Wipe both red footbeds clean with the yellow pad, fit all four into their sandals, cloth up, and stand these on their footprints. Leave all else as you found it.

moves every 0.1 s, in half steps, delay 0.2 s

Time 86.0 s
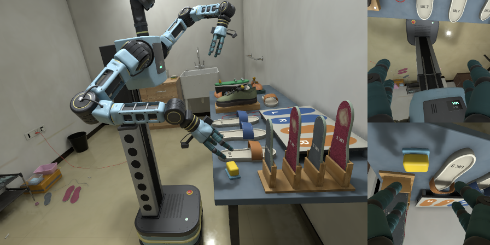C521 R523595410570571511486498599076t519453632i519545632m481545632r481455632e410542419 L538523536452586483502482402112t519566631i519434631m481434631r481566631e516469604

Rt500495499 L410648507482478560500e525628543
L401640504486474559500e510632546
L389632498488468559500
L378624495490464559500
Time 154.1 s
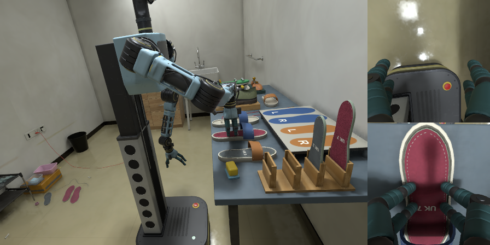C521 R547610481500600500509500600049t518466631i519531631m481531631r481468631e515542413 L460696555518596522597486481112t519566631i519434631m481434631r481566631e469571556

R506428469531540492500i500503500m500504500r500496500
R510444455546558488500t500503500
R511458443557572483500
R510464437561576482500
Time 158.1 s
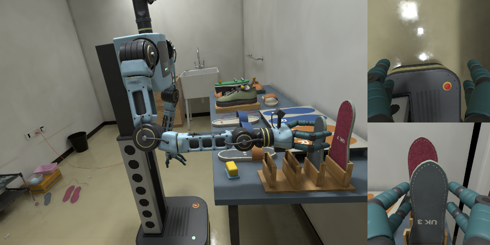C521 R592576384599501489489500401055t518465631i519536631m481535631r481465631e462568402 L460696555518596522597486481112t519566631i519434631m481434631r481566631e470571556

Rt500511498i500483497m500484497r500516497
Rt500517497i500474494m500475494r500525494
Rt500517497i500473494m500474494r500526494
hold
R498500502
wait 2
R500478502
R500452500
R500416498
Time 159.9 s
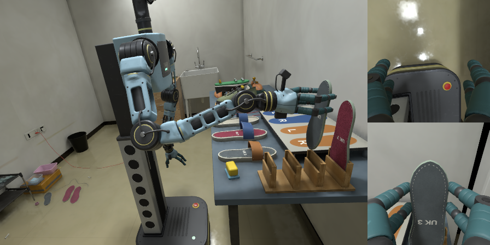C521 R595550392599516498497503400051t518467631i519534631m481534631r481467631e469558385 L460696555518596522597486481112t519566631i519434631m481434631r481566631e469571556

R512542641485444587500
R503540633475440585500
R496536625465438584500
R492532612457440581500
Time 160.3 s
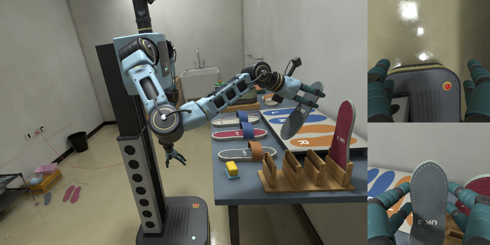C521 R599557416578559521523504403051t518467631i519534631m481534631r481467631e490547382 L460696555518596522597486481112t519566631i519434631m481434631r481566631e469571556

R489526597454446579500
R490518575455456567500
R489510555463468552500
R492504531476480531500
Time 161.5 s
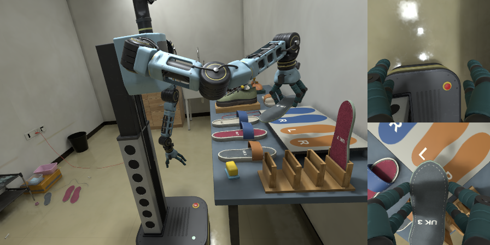C521 R596565440514598511563500422051t518467631i519534631m481534631r481467631e520529405 L460696555518596522597486481112t519566631i519434631m481434631r481566631e469571557

R501500504 B519519527
B525525535
B530531543
B535536549
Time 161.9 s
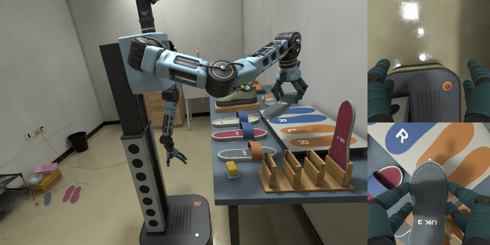C521 R605565453514598512567500426051t518467631i519534631m481534631r481467631e534529417 L463696560517596524598486487112t519566631i519434631m481434631r481566631e472571565

B539541555
B542544561
B544547565
B546550568
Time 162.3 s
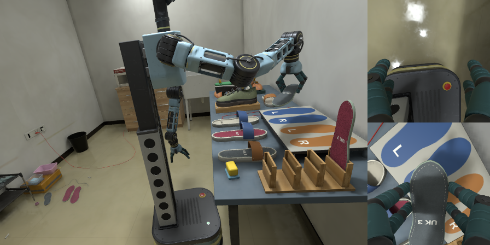C521 R628565499511598514579500439051t518467631i519534631m481534631r481467631e562529448 L469696579512596526599486505112t519566631i519434631m481434631r481566631e477571583

B547551569
B547551569
B547550568
B546548566
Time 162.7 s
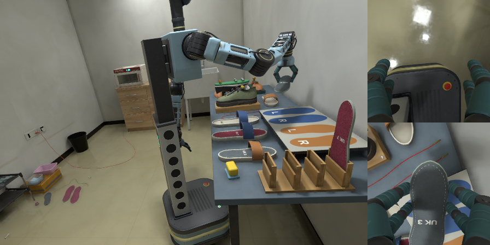C521 R642565550508598516589500455051t518467631i519534631m481534631r481467631e590529492 L471696599507596528596486523112t519566631i519434631m481434631r481566631e478571607

B543546562
B540542558
B536538552
B531533546
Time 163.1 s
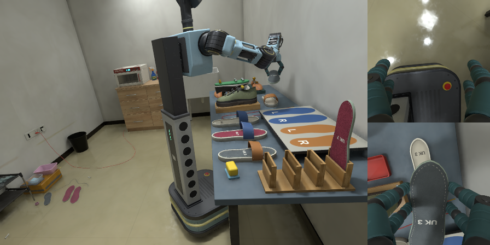C521 R647565606505598517596500473051t518467631i519534631m481534631r481467631e607530537 L470696621502596529590486541112t519566631i519434631m481434631r481566631e475571629

B526528538
B521521530
B516515521
B509508512
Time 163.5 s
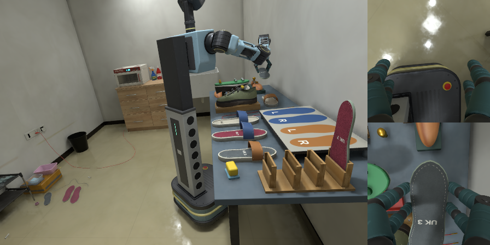C521 R643565643503598517599499486051t518467631i519534631m481534631r481467631e612530567 L466696635498596529584486553112t519566631i519434631m481434631r481566631e471571643

hold
hold
R519506488 B500500500
R539518488
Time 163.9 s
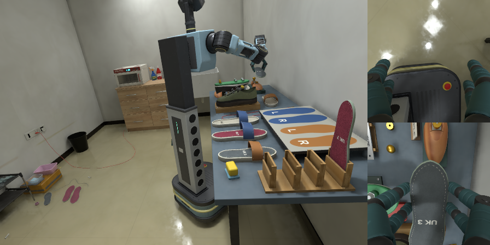C521 R642565651502598517599500489051t518467631i519534631m481534631r481467631e613530572 L465696638497596529582486555112t519566631i519434631m481434631r481566631e470571645

R557540486
R562560482
R545580483
R523592487
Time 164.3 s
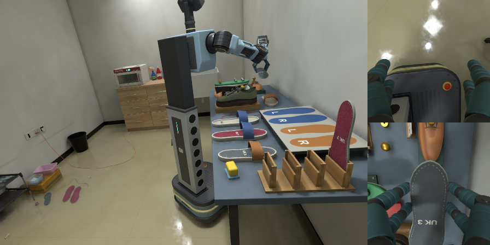C521 R649570650502598518599500489051t518467631i519534631m481534631r481467631e613529573 L465696638497596529582486555112t519566631i519434631m481434631r481566631e470571645

R505584494
R499564498
R497538500
hold
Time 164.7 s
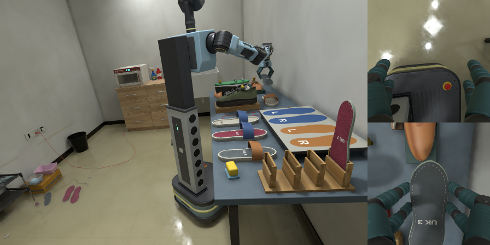C521 R653584648502598518599500489051t518467631i519534631m481534631r481467631e611532573 L465696637497596529582486555112t519566631i519434631m481434631r481566631e470571645

R499504498
hold
hold
hold
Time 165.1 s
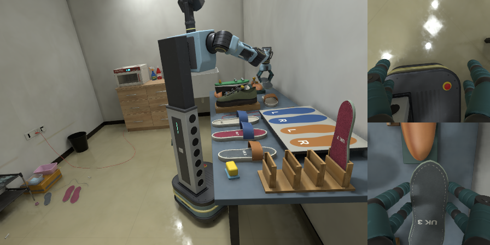C521 R653587648502598518599500489051t518467631i519534631m481534631r481467631e611533574 L465696638497596529582486555112t519566631i519434631m481434631r481566631e470571645

R495510491
R494524482
R490544470500502497500
R487558460
R485560448
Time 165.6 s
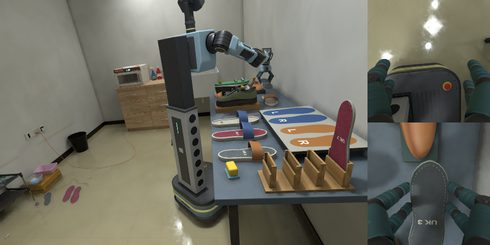C521 R653591646503598518599499489051t518467631i519534631m481534631r481467631e611536571 L465696638497596529582486555112t519566631i519434631m481434631r481566631e470571645

R486554443
R488546439497500500500
R487540437496500501500e502518443
R488534439494500502500
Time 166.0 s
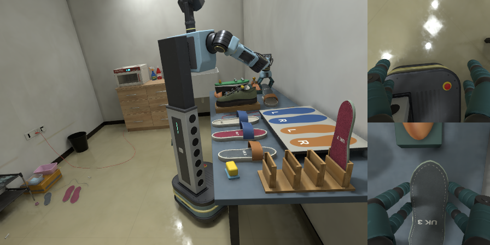C521 R651601637504598518599498488051t518467631i519534631m481534631r481467631e610543561 L465696638497596529582486555112t519566631i519434631m481434631r481566631e470571645

R489528440491500502500
R489524443490500503500
R490522447490500503500
R488520451490500503500
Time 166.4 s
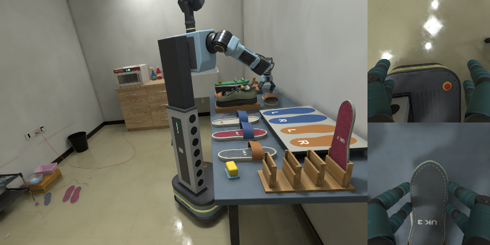C521 R649606627503599513599498488051t518467631i519534631m481534631r481467631e610545553 L465696637497596529582486555112t519566631i519434631m481434631r481566631e470571645

R487516454488500501500
R487514457488500501500
R491510462491500502500
R491508469494500502500
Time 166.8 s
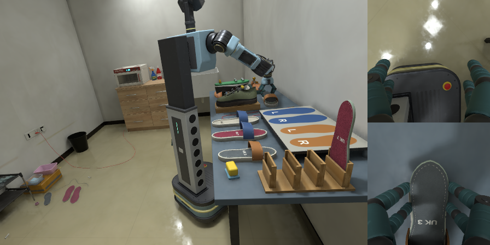C521 R647610619502600507599499488051t518467631i519534631m481534631r481467631e610546548 L465696637497596529582486555112t519566631i519434631m481434631r481566631e470571645

R494504476
hold
hold
hold
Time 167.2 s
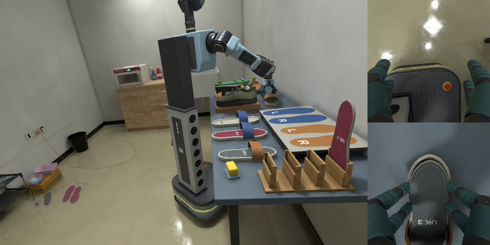C521 R646611614501600505599499488051t518467631i519534631m481534631r481467631e609546545 L465696637497596529582486555112t519566631i519434631m481434631r481566631e470571645

hold
R498498501499498498500
hold
R500498503
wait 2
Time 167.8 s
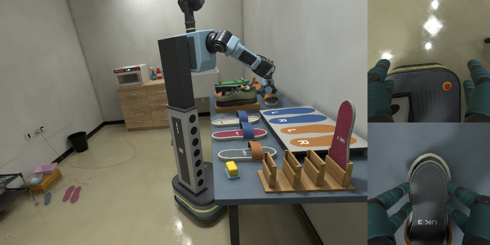C521 R646611614502600504599499489051t518467631i519534631m481534631r481467631e610546545 L465696637497596529582486555112t519566631i519434631m481434631r481566631e470571645

hold
R497496500t500512498i500480496m500480496r500519496
R497494500t500504499i500493499m500493499r500507499
Rt500499500i500501500m500501500r500499500
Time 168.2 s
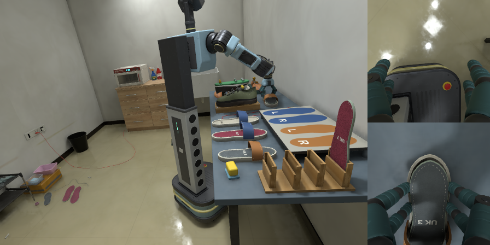C521 R646611615502600504599499489051t518467631i519534631m481534631r481467631e610546545 L465696637497596529582486555112t519566631i519434631m481434631r481566631e470571645

R499496498t500497500i500503500m500503500r500497500
Rt500495500i500505500m500505500r500495500
Rt500494500i500505500m500505500r500494500
Ri500503500r500496500
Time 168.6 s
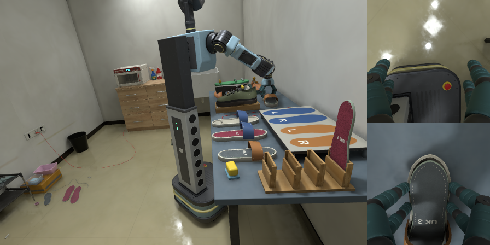C521 R646610615502600504599499489059t518463631i519538631m481538631r481463631e610546545 L465696637497596529582486555112t519566631i519434631m481434631r481566631e470571645

Rt500498500m500502500
R499496498498500501500t500513500i500488500m500488500r500512500
R499488498495500504500t500513500m500488500r500512500
R498486494492502503500t500512500i500488500m500488500r500512500
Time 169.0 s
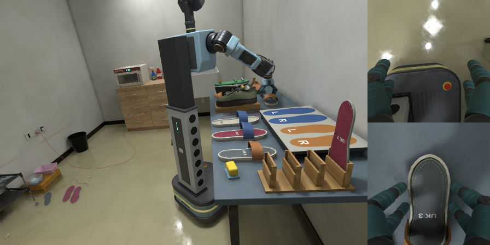C521 R646610615502600504599499489060t518462631i519539631m481539631r481462631e610546545 L465696637497596529582486555112t519566631i519434631m481434631r481566631e470571645

R497488487492502503500t500501500i500497500m500497500r500503500
R497496480t500506499i500490498m500489498r500511498
R498502474t500501500i500497499m500497499r500503499
R497508477t500508498i500488497m500488497r500512497
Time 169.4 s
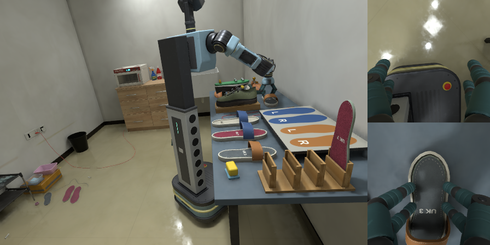C521 R646608613500600500599500488039t518472631i519528631m481528631r481473631e610545546 L465696638497596529582486555112t519566631i519434631m481434631r481566631e470571645

R498514484t500501501i500499501m500500501r500500501
R498516491t500505500i500493500m500492499r500507499
R499514496t500498501i500503501m500502501r500497501
R499508498i500503501m500503501r500497501
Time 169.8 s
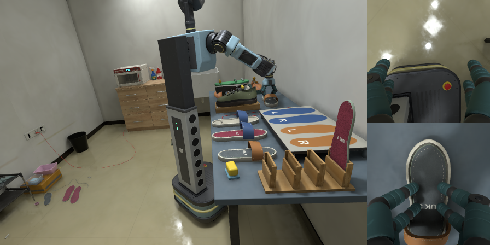C521 R646611610499600500599501488026t518478630i519520630m481520630r481480630e610545543 L465696637497596529582486555112t519566631i519434631m481434631r481566631e470571645

R497504500
Rt500498501m500504501
Rm500504501r500497501
Rt500499501i500502501m500504501r500496501
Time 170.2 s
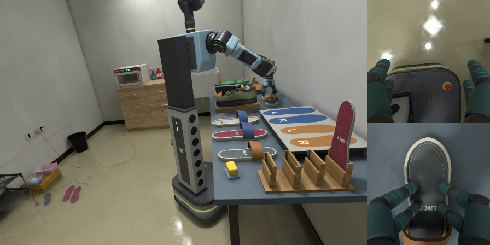C521 R646611610500600500599500488030t518477631i519523631m481522631r481478631e610546543 L465696637497596529582486555112t519566631i519434631m481434631r481566631e470571645

Ri500502501m500504501
R499500498t500493501i500508501m500510501r500490501
R499486498t500478500i500523500m500524500r500477500
R499466498t500463498i500537498m500537498r500462497
R499434498i500527499m500526499r500471498
R497408500t500486499i500514499m500513499r500486499
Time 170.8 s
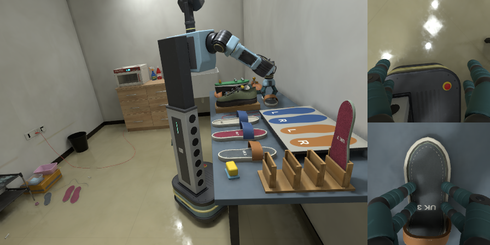C521 R646610610499600500599501488055t518464632i519535632m481536632r481464632e610545543 L465696638497596529582486555112t519566631i519434631m481434631r481566631e470571645

R499388498t500500501r500498500
R497376500t500504501
R499368498e526458498
R497366500
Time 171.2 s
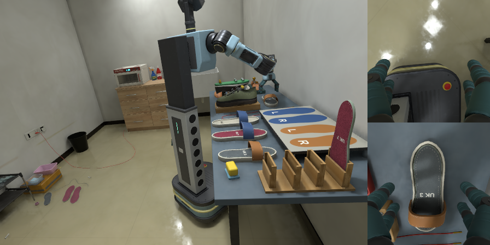C521 R646595610500600500599500488096t518443631i519555631m481555631r481444631e613541541 L465696637497596529582486555112t519566631i519434631m481434631r481566631e470571645

R499382498
R497410500e519464505
R497446500
R499474498
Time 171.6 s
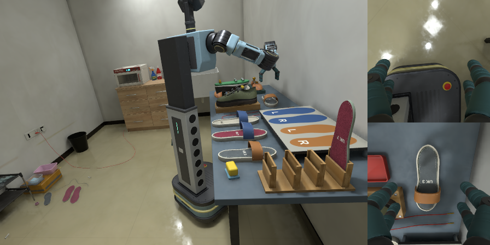C521 R646574610500600500599500488094t518445631i519555631m481555631r481444631e617534541 L465696637497596529582486555112t519566631i519434631m481434631r481566631e470571645

hold
hold
hold
R497498500
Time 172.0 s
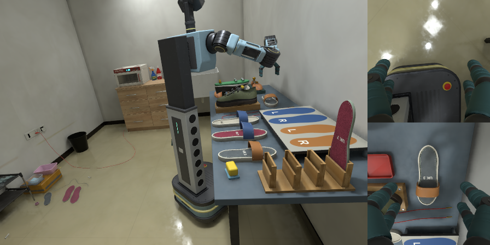C521 R646569610500600500599500488094t518445631i519555631m481555631r481444631e618533541 L465696638497596529582486555112t519566631i519434631m481434631r481566631e470571645

B495497497
B486492492
B475486487
B466481482
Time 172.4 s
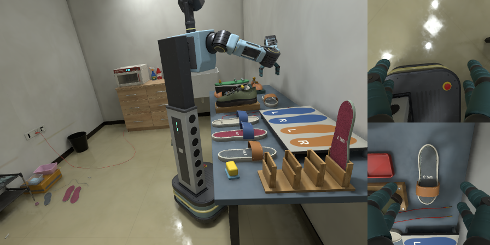C521 R646569607499600499599501487094t518445631i519555631m481555631r481444631e616533537 L465696636497596528583486554112t519566631i519434631m481434631r481566631e470571643

B457477477
B451474474
B446471471
B443470470
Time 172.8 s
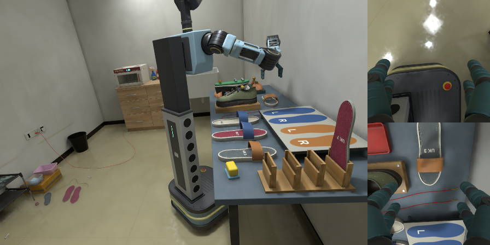C521 R638569578500600500598500481094t518445631i519555631m481555631r481444631e605533511 L460696619499596529586486549112t519566631i519434631m481434631r481566631e466571626

B442469469
B443469469
B446471470
B450474473
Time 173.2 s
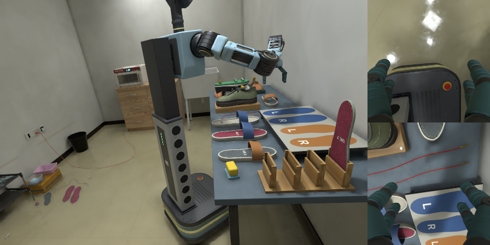C521 R626569539500600500596500472094t518445631i519555631m481555631r481444631e586533477 L452696597502596529590486541112t519566631i519434631m481434631r481566631e458571604

B456477477
B464480481
B474485486
B484491491
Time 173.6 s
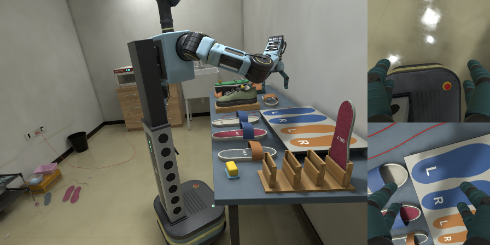C521 R613569510500600500594500465094t518445631i519555631m481555631r481444631e569533452 L444696581504596529593485534112t519566631i519434631m481434631r481566631e451571588

hold
hold
hold
hold
